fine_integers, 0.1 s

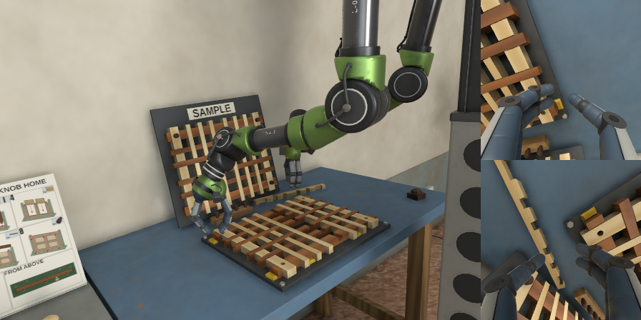R 511 -119 77, 4 6 -100, -82 57 0, 45, tips 0 -33 145, 12 30 147, -12 30 146. L 439 322 83, 0 -1 -100, 51 86 -1, 21, tips 0 20 145, 12 -19 147, -12 -19 146. Base. Camera -251 863 494, 70 -67 -25, -70 -70 -8
51146,-11925,7703,-14235,27284,485,4517,0,-3251,14524,1151,2989,14662,-1151,2961,14640,43855,32221,8284,8354,30247,-219,2146,0,1964,14505,1152,-1900,14666,-1151,-1883,14618,0,0,0

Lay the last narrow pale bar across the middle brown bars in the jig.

55696,-15292,6625,-16946,26287,81,4978,0,-3388,14513,1152,3218,14650,-1152,3296,14660,43855,32232,8280,8354,30251,-225,2129,0,1970,14501,1152,-1832,14663,-1151,-1831,14611,7,11,5
